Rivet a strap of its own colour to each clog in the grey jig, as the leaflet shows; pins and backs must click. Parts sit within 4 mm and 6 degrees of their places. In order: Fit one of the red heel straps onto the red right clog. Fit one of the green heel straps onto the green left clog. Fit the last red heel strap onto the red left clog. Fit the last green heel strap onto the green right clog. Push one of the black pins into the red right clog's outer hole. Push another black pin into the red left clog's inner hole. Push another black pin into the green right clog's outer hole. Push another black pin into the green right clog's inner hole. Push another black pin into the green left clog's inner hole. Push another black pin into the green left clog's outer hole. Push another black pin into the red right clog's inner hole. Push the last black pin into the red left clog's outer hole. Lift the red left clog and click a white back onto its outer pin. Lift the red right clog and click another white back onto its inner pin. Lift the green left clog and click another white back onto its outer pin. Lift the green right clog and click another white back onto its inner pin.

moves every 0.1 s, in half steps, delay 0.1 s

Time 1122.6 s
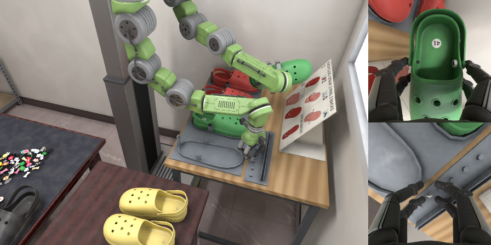C541 R559718449501600507587496549020t519482646i518518646m482518646r482483646e486656473 L596675525523547585485416551110t518576641i518450650m482459648r482566643e530628528

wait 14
Lt500436500
hold
Li500570475
Lr500418479
hold
hold
hold
hold
hold
hold
R499504502
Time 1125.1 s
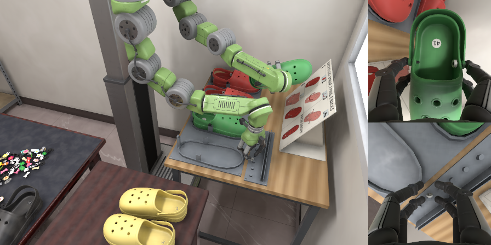C541 R559718449501600507587496549020t519482646i518518646m482518646r482483646e486656472 L596675525523548585485416552110t518576641i518450650m482459648r482566643e530628528

R498508503500502500500
R500512504
R500512504499502502500
R499510502
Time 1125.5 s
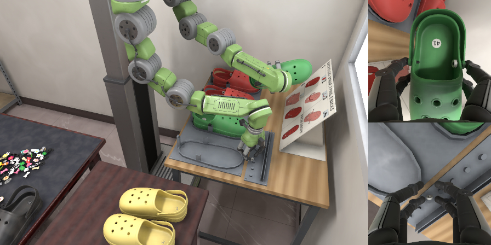C541 R559721449501600507587496548020t519482646i518518646m482518646r482483646e486656473 L596675525523548585485416552110t518576641i518450650m482459648r482566643e530628528

R499512502
R498512503t500501501
R498514503
hold
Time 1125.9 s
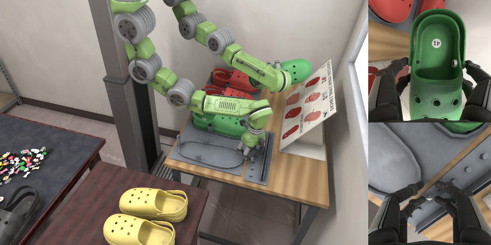C541 R559721449500600506588497548020t519482646i518518646m482518646r482483646e487656472 L595674525524548585485416552110t518576641i518450650m482459648r482566643e530628528

Rt499500502
hold
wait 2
R498510503 Lt500437500r500419479
R498504503501500498500t498500501
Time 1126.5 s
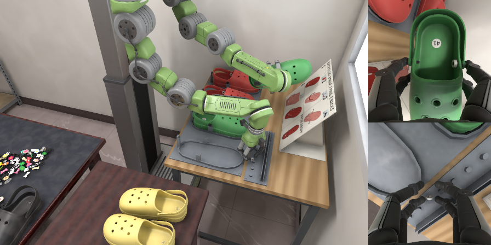C541 R559721449499600506588498548019t519482646i518518646m482518646r482483646e488656472 L595674525523548585485416552110t518576641i518450650m482459648r482566643e530628528

R499502502507500500500t498500501
R500498500512500503500
R499496497518500508500e528484475
R499496497524500511500t501500500
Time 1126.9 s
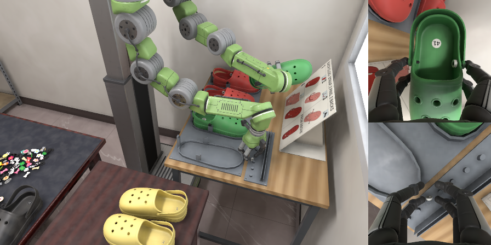C541 R559721449497599513588497548020t517482647i518518646m482518646r482483646e489655471 L596675525523548585485416552110t518575641i518450650m482459648r482566643e530628528

R499496497522500510500
R498498499517500510500t501500499
R499502502510500506500
R499504502 Li500571474
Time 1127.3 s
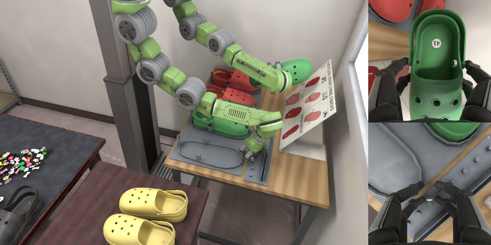C541 R559721449488595528588497548019t518483647i518518646m482518646r482483646e496650465 L596675525523548585485416552110t518575641i518450650m482459648r482566643e530628528

R497504501502500501500
R499502502
hold
hold
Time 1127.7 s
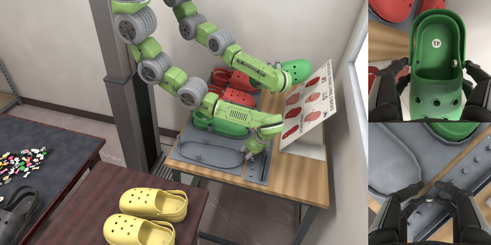C541 R560721449488595529588497548019t518482647i518518646m482518646r482483646e498649463 L596675525523548585485416552110t518576641i518450650m482459648r482566643e530628528

hold
Rr500499501
R498498503499500502500
R498498503498500503500
R498498503497500505500
hold
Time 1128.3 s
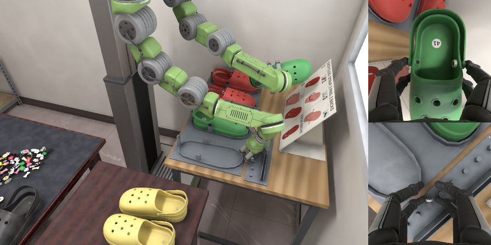C541 R559721449487595528588498548019t518482647i518518646m482518646r482483646e498648464 L596675525523548585485416552110t518576641i518450650m482459648r482566643e530628528

R499500502499500502500r500499501
hold
hold
Rr500499500
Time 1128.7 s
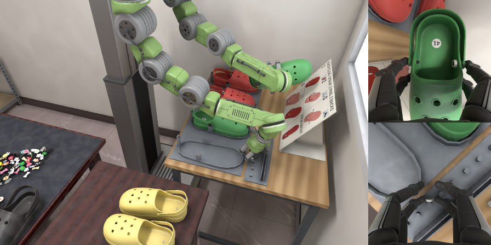C541 R560721449485595527588500548019t518482647i518518646m482518646r482483647e499648464 L595675525523548585485416552110t518576641i518450650m482459648r482566643e530628528

hold
hold
hold
Lt500438500
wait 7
Rm500499501
hold
hold
R496500502
hold
Rr500501500
Rm500501500 Lt500438500
Lt500438501
hold
hold
hold
hold
hold
R496500502 Lt500439501
hold
hold
R496500502t500503500i500498500m500497500r500503500
Rt500505500i500496500m500495500r500505500
Ri500496500r500505500
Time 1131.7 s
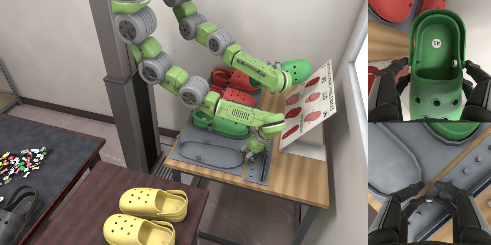C541 R559721449485595527588500548017t518484647i518517646m482517647r482484647e499648464 L596675525523548585485416552110t518576641i518450650m482459648r482566643e530628528

R496500502t500505500i500496500m500495500r500505500
Rt500505500i500496500m500499500r500501500
Rt500505500i500496500
Rt500505500i500496500r500500499
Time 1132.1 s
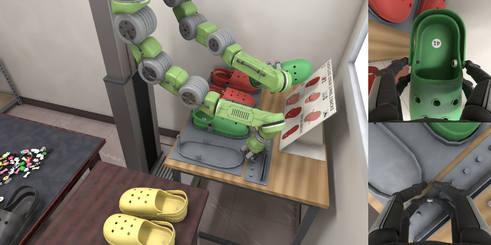C541 R559721449485595527588500548006t518490647i518513646m482515647r482486647e499648464 L596675525523548585485416552110t518576641i518450650m482459648r482566643e530628528

Rt500505500i500495500
Ri500495500 Lr500420480
Ri500495500
Ri500498499m500498499r500502499
R496498502t500504498i500495497m500494498r500506498
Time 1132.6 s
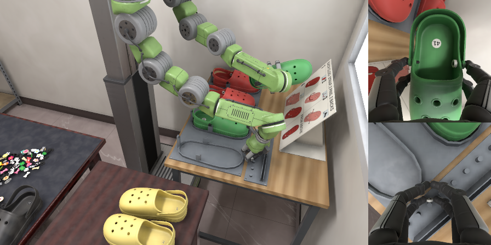C541 R559721449485595527588500548000t518495647i518508647m482515647r482486647e499648464 L596675525523548585485416552110t518576641i518450650m482459648r482566643e530628528

R496494502
R499486502i500495498m500494498
R499480502
R499480502
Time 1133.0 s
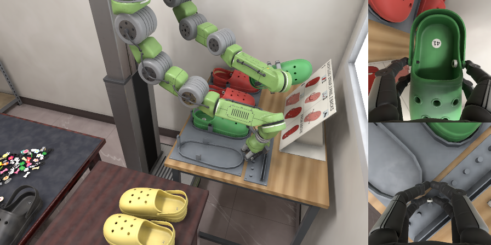C541 R559721449485595527588500548000t518495646i518508646m482514646r482487646e499648464 L596675525523548585485416552110t518576641i518450650m482459648r482566643e530628528

R499486502
R499492502
R496496502
hold
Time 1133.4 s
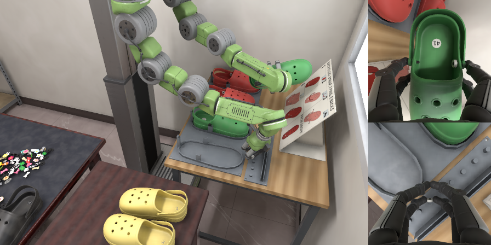C541 R559718449485595527588500548000t518495646i518508646m482514646r482487646e499647464 L596675525523548585485416552110t518576641i518450650m482459648r482566643e530628528

hold
hold
Ri500496498
hold
R498496503 Lt500440501
hold
R498498503 Li499572474
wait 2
Rt500502498 Li499572474
Li499572474
Li499572474
Li499572474
Li499572474
Li499572474
Li499572474r499420480
Li499572474r499420480
Li499572474r499420480
Li499572474r499420480
Li499572474m499562471r499420480
Li499572474m499562471r499420480
Li499572474r499420480
Li499573473m499563470r499421480
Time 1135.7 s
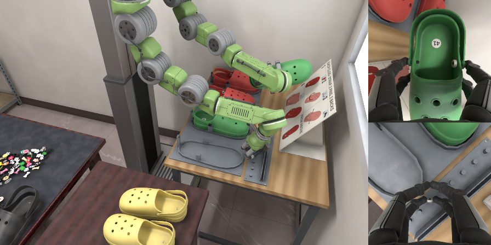C541 R559718449485595527588500548000t518495646i518508646m482514646r482487646e498647464 L596675525523548585485416552110t518575642i518449650m482459648r482565643e530628528

Li499573473m499563470r499421480
Li499573473m499563470r499421480
Li499573473m499563470r499421480
Li499573473m499563470r499421480
Li499573473m499563470r499421480
Lt501441501i499573473m499563470r499421480
Li499573473m499563470r499421480
Li499573473m499563470r499421480
R498488508497504498500 Li499573473m499563470r499421480
R497478517496512495500 Li499573473m499563470r499421480
R495470529493524492500 Li499573473m499563470r499421480
R492466542491532488500 Li499573473m499563470r499421480
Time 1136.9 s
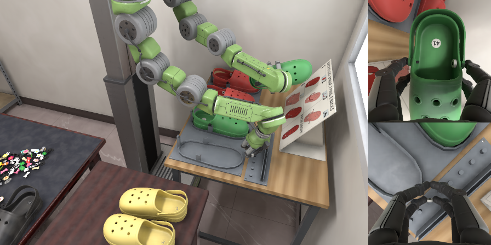C541 R559716450488596526590500544000t518495646i518508646m482514646r482487646e496648466 L596675525523548585485416552110t519575642i518449650m482459648r482565643e530628528

R489464556489542482500e427534546 Lt500442501i499573473m499563470r499421480e504496498
R486464568488550477500i500497498 Li499573473m499563470r499421480
R487466575491554472500 Li499573473m499563470r499421480
R486464580496552467500i500497499 Li499573473
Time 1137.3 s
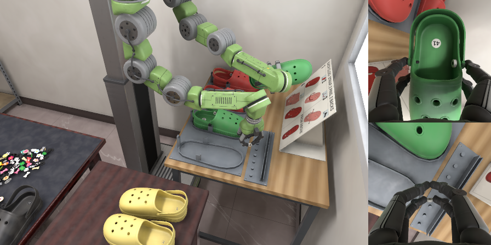C541 R558709461507598519598490516000t518495646i518508646m482514646r482487646e480654475 L596675525523548585485416552110t519575642i518449650m482459648r482565643e530628528

R484464583498550464500 Li499573473
R485464586501548462500 Li499573473
R487462587506546457500
R488462585510542455500
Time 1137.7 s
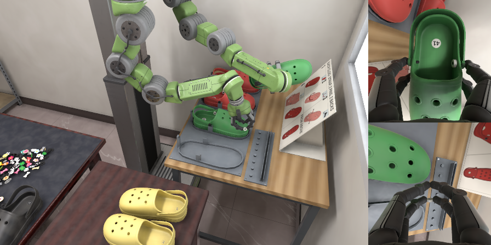C541 R556701478537592508592465480000t518495646i518508646m482514646r482487646e458659485 L595675525523548585485416552110t519575642i518449650m482459648r482565643e530628528

R490462585515536451500
R493462584518530448500
R497460581523526449500
R502460577526522448500
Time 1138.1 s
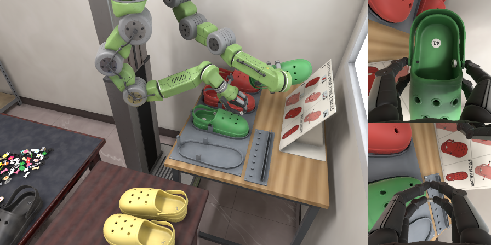C541 R555692495568574502566441453000t518495646i518508646m482514646r482487646e437661484 L595675525523548585485416552110t519575642i518449650m482459648r482565643e530628528

R507462571527516449500
R512462567529512450500
R516464560531508454500 Li500574473
R517466554529504457500
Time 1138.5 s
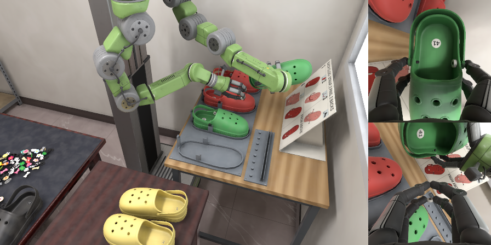C541 R557682510590544503534434433000t518495646i518508646m482514646r482487646e430663477 L595675525523548585485416552110t519575642i518449650m482459648r482565643e530628528

R524472546525502464500
R531478539521500471500
R540484530515500481500
R547490523509500489500
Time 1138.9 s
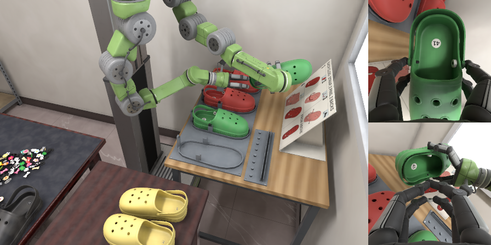C541 R562675520598518506516442420000t518495646i518508646m482514646r482487646e434668477 L595675525523548585485416552110t519575642i518449650m482459648r482565643e530628528

R553496517504500493500
R555500513
R550500513
R542500511 Lt500443502
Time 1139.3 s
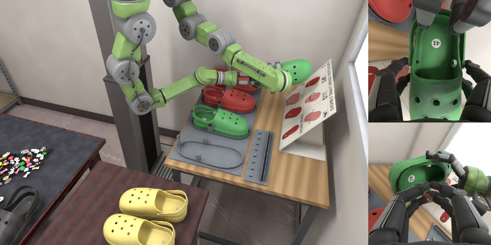C541 R574674524599512507512445417000t518495646i518508646m482514646r482487646e444670483 L596675525523548585485416552110t519575642i518449650m482459648r482565643e530628528

R530500508 Lr500422480
R518498506
R508498502
hold
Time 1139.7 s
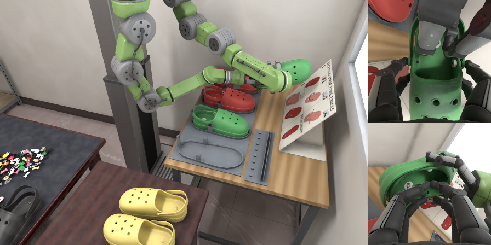C541 R581674525599512507513445417000t518495646i518508646m482514646r482487646e450671486 L596675525523548585485416552110t519575642i518449650m482459648r482565643e530628528

R499500502
hold
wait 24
R505498503
R515498506
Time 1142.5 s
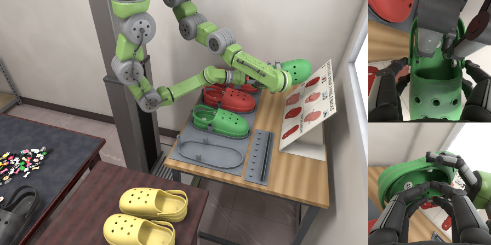C541 R581675525599512507513445418000t518495646i518508646m482514646r482487646e450671486 L596675525523548585485416552110t519575642i518449650m482459648r482565643e530628528

R521500508
R525502510
R524500507
R520500505
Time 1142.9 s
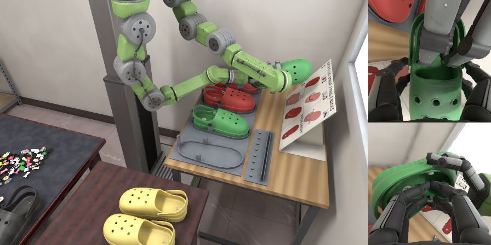C541 R586675527599512507513445417000t518495646i518508646m482514646r482487646e455670488 L596675525523548585485416552110t519575642i518449650m482459648r482565643e530628528

R514500504502500501500
R510500503
R506502501
R503504499
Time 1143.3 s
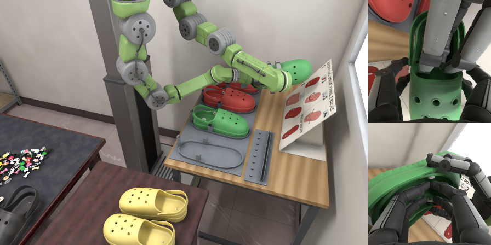C541 R590675527599512507513446417000t518495646i518508646m482514646r482487646e458670490 L596675525523548585485416552110t519575642i518449650m482459648r482565643e530628528

R501504498
R498504499
R498504499
hold
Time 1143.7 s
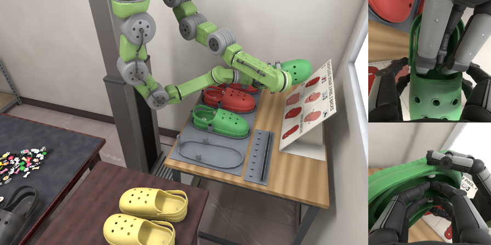C541 R591676527599513507513446417000t518495646i518508646m482514646r482487646e458670490 L596675525523548585485416552110t519575642i518449650m482459648r482565643e530628528

hold
hold
hold
hold
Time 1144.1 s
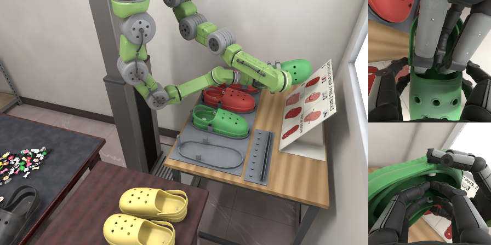C541 R591676527599513507513446417000t518495646i518508646m482514646r482487646e458670490 L596675525523548585485416552110t519575642i518449650m482459648r482565643e530628528

hold
hold
R497500501
hold
hold
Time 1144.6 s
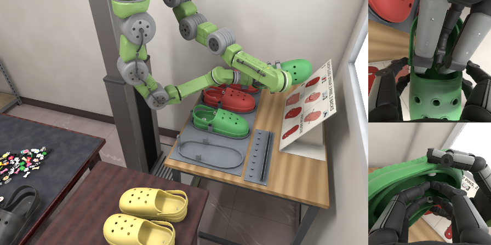C541 R591677527599513507513446417000t518495646i518508646m482514646r482487646e458670490 L596675525523548585485416552110t519575642i518449650m482459648r482565643e530628528

hold
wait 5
Rt500501500i500498499m500496499r500504499
Rt500494501i500504500m500499500r500501500
Rt500488501i500509501m500503500r500497500
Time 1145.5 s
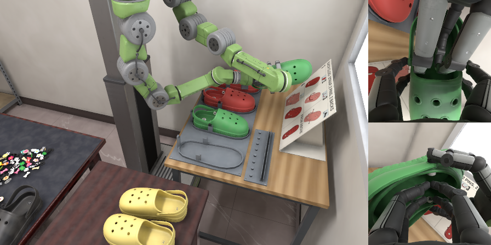C541 R591677527599513507513446417000t518495646i518508646m482514646r482486646e458670490 L596675525523548585485416552110t519575642i518449650m482459648r482565643e530628528

Rt500487500i500511501m500504500r500496500
Ri500508501r500496500
hold
R497500501i500501500r500499500
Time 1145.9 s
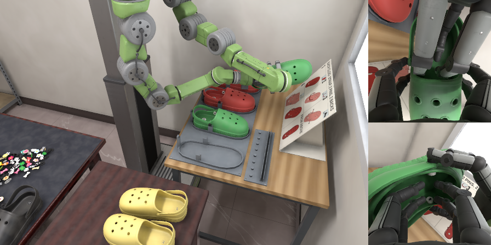C541 R591677527599513507513446417018t518483646i518517647m482517646r482483646e458670490 L596675525523548585485416552110t519575642i518449650m482459648r482565643e530628528

Rt501499501
Ri500499500 Lr501423480
Rt500501500i500495498m500495499r500504499 Li501575472m501564470
R498500503t500505499i500490497m500490497r500510497 Lm501564470
Rt500505498i500491497m500491497r500509497 Lm501564470r501423481
R498496503t500502499i500497499m500497499r500503499 Li501575472m501564470r501423481
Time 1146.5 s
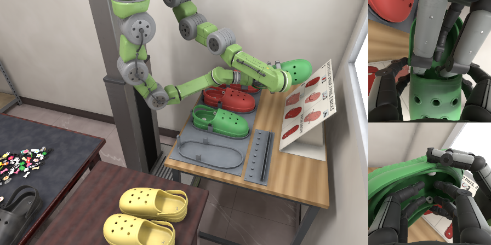C541 R590677527599513507513446417015t518484646i518514645m482514646r482486646e458670490 L596675525524548585485416552110t519575642i518449650m482458648r482565643e530628528

R500490504t500496501i500507502m500506502r500493502 Li501575472m501564470r501423481
R500488507m500507502r500492502 Li501575472m501564470r501423481
R498486511t500495502 Li501575472m501564470r501423481
Rt500496502m500502501r500498501 Li501574472m501564470r501423481
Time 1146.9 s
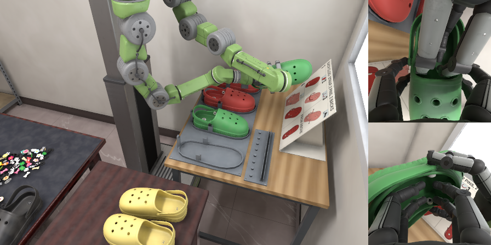C541 R591676527599513507513446417015t519484646i518515646m482516646r482484646e459670490 L596675525524548585485416552110t519575642i518449650m482458648r482565643e530628528

R496492507m500501500 Li501574472m501563470r501423481
R497492505t500501501i500497500m500497500r500503500 Li501574472m501563470r501423481
Rt500505500i500496500m500494499r500506499 Li501574472m501563470r501423481
Rm500495500r500506500 Li501574472m501564470r501423481
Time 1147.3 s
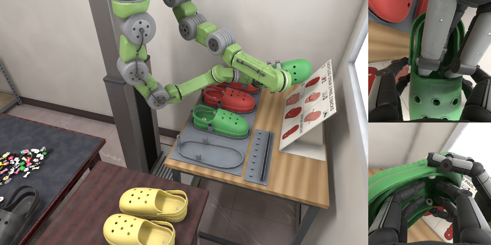C541 R591675528599512507513445417016t518484647i518517646m482517647r482482647e459670490 L596674525524548585486415551110t518575642i518449650m482459648r482565643e530628528

Rt500506500i500496500m500495500r500505500 Li501574472m501564470r501423481
Rt500505500i500496500m500496500r500505500 Li501575472m501564470r501423481
Rt500505500i500496500m500495500r500505500 Li501575472m501564470r501423481
Rt500505500i500496500m500495500r500505500 Li501575472m501564470r501423481
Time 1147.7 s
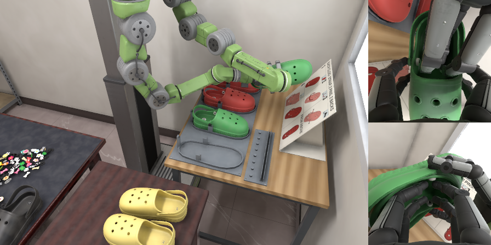C541 R591674528599512508513445417005t518491647i518512646m482511647r482488647e459670490 L596674525524548585486416552110t518575642i518449650m482458648r482565643e530628528

Rt500503500i500496500m500495500r500505500 Li501575472m501564470r501423481
R499498502i500495500m500495500r500505500 Li501575472m501564470r501423481
R500502500i500495500 Li501575472m501564470r501423481
R499506497t500504499i500495498m500495498r500505498 Li501575472m501564470r501423481
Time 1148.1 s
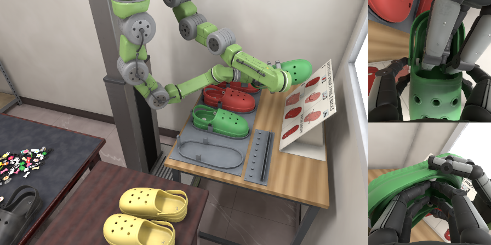C541 R591674528599512508513446417000t518495647i518509647m482507647r482493647e459670490 L596675525524548585486416552110t518575642i518449650m482458648r482565643e530628528

R500506493t500504498i500495497m500494497r500506497 L496494502i501575472m501564470r501423481
R500506493m500495497 L497490505i501575472m501564470r501423481
R499508495t500504498i500495498m500495498 L496488507i501575472m501564470r501423481
R499510495i500494498m500494498r500506498 L498488508t500444501i501575472m501565469r501424481
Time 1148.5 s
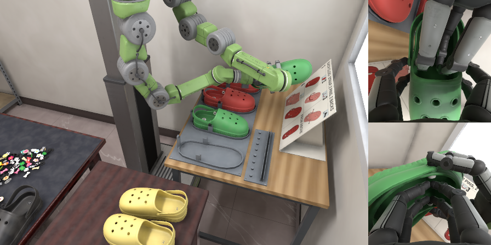C541 R591675527599512507513446417000t518495647i518508647m482506647r482494647e459670490 L595674525523548584485416552110t519574642i518448650m482458648r482565643e530628528

R497514494m500496498r500505498 L499486509i501575473m501566469r501425481
R498516492t500505498r500504498 L499484509t500445500i501576473m501567469r501425480
R496520491m500497498 L499482509t500446499i501578473m501567470r501426478
R497522489i500495498m500498499r500503498e497500498 L499482509t500446498m501569470r501427477e501502503
